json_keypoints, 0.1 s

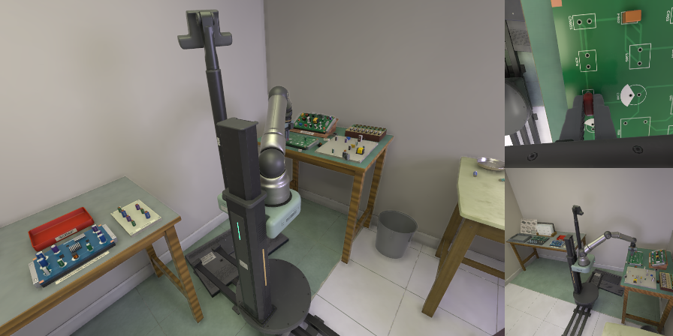R 623 322 29, 0 0 -100, 100 0 0, 10. Base. Camera -602 -510 607, 63 61 -47, 66 -75 -8
{"arm": {"points": [622.3, 321.6, 148.9, 607.8, 321.7, 28.9, 637.6, 321.7, 29.0]}, "base": [0.0, 0.0, 0.000]}

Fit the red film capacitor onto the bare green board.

{"arm": {"points": [622.3, 321.6, 143.9, 612.5, 321.7, 23.9, 632.9, 321.7, 24.0]}}
